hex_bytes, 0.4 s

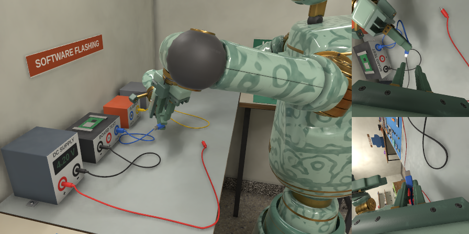R -43 403 827, 19 41 -89, -25 90 36, 14. L -37 339 769, -26 94 24, 67 35 -65, 25. Base. Camera 511, 0 42 91, 100 0 0

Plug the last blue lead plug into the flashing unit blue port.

7F993B64948C9298DDFFF80480477D8098037FFC5F800800800
